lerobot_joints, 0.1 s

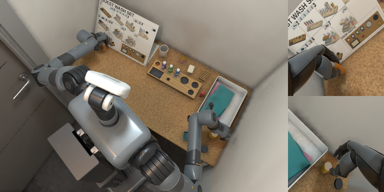R joints 8 37 -39 103 -2 -94 104, 495 -293 106, -1 0 -100, 46 -89 0, 42, tips 17 18 124, 26 76 125, 6 76 124, -15 76 121. L joints -31 50 8 96 50 -35 4, 365 582 74, -1 -1 -100, -98 -21 1, 19, tips 16 -28 123, 25 -62 125, 6 -66 125, -13 -57 121. Torso joints 814. Base. Camera -6 -244 1408, 24 27 -93, 76 -66 0
{"right_j1.pos": 7.6, "right_j2.pos": 37.0, "right_j3.pos": -38.7, "right_j4.pos": 103.0, "right_j5.pos": -2.3, "right_j6.pos": -94.2, "right_j7.pos": 103.9, "right_grip.pos": 43, "right_thumb_x.pos": 16.6, "right_thumb_y.pos": 17.8, "right_thumb_z.pos": 124.0, "right_index_x.pos": 26.2, "right_index_y.pos": 76.2, "right_index_z.pos": 125.0, "right_middle_x.pos": 5.6, "right_middle_y.pos": 75.6, "right_middle_z.pos": 124.3, "right_ring_x.pos": -15.2, "right_ring_y.pos": 76.0, "right_ring_z.pos": 120.5, "left_j1.pos": -30.6, "left_j2.pos": 49.6, "left_j3.pos": 8.0, "left_j4.pos": 96.5, "left_j5.pos": 50.1, "left_j6.pos": -34.7, "left_j7.pos": 4.2, "left_grip.pos": 20, "left_thumb_x.pos": 16.0, "left_thumb_y.pos": -28.1, "left_thumb_z.pos": 123.4, "left_index_x.pos": 24.8, "left_index_y.pos": -61.6, "left_index_z.pos": 125.2, "left_middle_x.pos": 5.6, "left_middle_y.pos": -65.8, "left_middle_z.pos": 124.5, "left_ring_x.pos": -13.4, "left_ring_y.pos": -56.5, "left_ring_z.pos": 121.3, "t1.pos": 813.9, "forward.pos": 0.0, "left.pos": 0.0, "turn_left.pos": 0.0}

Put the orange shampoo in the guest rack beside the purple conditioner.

{"right_j1.pos": 7.6, "right_j2.pos": 37.0, "right_j3.pos": -38.6, "right_j4.pos": 103.0, "right_j5.pos": -2.3, "right_j6.pos": -94.2, "right_j7.pos": 103.9, "right_grip.pos": 43, "right_thumb_x.pos": 16.5, "right_thumb_y.pos": 17.9, "right_thumb_z.pos": 124.0, "right_index_x.pos": 26.3, "right_index_y.pos": 76.3, "right_index_z.pos": 125.0, "right_middle_x.pos": 5.6, "right_middle_y.pos": 75.5, "right_middle_z.pos": 124.2, "right_ring_x.pos": -15.6, "right_ring_y.pos": 76.1, "right_ring_z.pos": 120.5, "left_j1.pos": -32.2, "left_j2.pos": 48.0, "left_j3.pos": 9.1, "left_j4.pos": 102.2, "left_j5.pos": 44.9, "left_j6.pos": -37.8, "left_j7.pos": 9.2, "left_grip.pos": 4, "left_thumb_x.pos": 18.3, "left_thumb_y.pos": -44.9, "left_thumb_z.pos": 118.5, "left_index_x.pos": 23.8, "left_index_y.pos": -50.6, "left_index_z.pos": 121.6, "left_middle_x.pos": 5.6, "left_middle_y.pos": -60.6, "left_middle_z.pos": 122.8, "left_ring_x.pos": -13.1, "left_ring_y.pos": -57.1, "left_ring_z.pos": 121.3, "t1.pos": 813.9, "forward.pos": 0.0, "left.pos": 0.0, "turn_left.pos": 0.0}
